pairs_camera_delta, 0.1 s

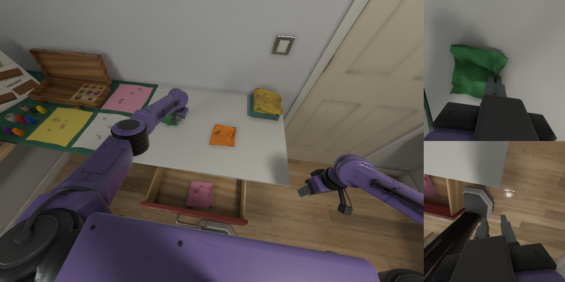R 361 196 603, -14 56 82, 97 -8 22, 28. L -193 -136 925, -17 31 94, 90 44 2, 4. Base. Head 9 57. Camera 1521, 0 -54 -84

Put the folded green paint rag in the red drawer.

R: position x=+0 y=-1 z=+1 rotation rx=-0.1 ry=+0.0 rz=+0.0 | L: position x=-4 y=-3 z=-4 rotation rx=-0.2 ry=+0.1 rz=+0.0 grip=-4 | base forward=+0 left=+0 turn_left=+0.0
